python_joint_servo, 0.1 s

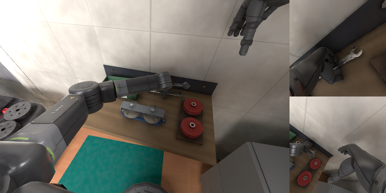R joints 116 36 -74 99 -99 101 -120, 471 -160 1265, 0 0 -100, 100 0 0, 96, tips 15 -12 123, 21 106 124, 4 106 125, -13 107 122, -28 104 102. L joints 71 15 -82 73 34 -66 68, 614 16 876, 6 0 -100, -100 -2 -6, 14, tips 17 -26 106, 17 -66 107, 6 -44 74, -10 -40 66, -22 -39 60. Torso joints 321. Base. Head 14 46. Camera 79 -3 1414, 66 18 -73, 24 -97 -2
right.servo_j([2.024, 0.633, -1.288, 1.724, -1.730, 1.756, -2.099])
right.gripper.move(0.096)
right.move_thumb(0.015, -0.012, 0.123)
right.move_index(0.021, 0.106, 0.124)
right.move_middle(0.004, 0.106, 0.125)
right.move_ring(-0.013, 0.107, 0.122)
right.move_little(-0.028, 0.104, 0.102)
left.servo_j([1.231, 0.259, -1.437, 1.267, 0.590, -1.159, 1.185])
left.gripper.move(0.014)
left.move_thumb(0.017, -0.026, 0.106)
left.move_index(0.017, -0.066, 0.107)
left.move_middle(0.006, -0.044, 0.074)
left.move_ring(-0.010, -0.040, 0.066)
left.move_little(-0.022, -0.039, 0.060)
torso.move(0.321)
base.move(0.000, 0.000, 0.000)
head.move(0.244, 0.802)

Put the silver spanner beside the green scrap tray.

right.servo_j([2.021, 0.631, -1.290, 1.718, -1.732, 1.754, -2.103])
left.servo_j([1.223, 0.251, -1.439, 1.239, 0.590, -1.142, 1.177])
left.gripper.move(0.015)
left.move_index(0.017, -0.067, 0.107)
left.move_little(-0.021, -0.039, 0.060)
base.move(0.000, 0.000, -0.001)
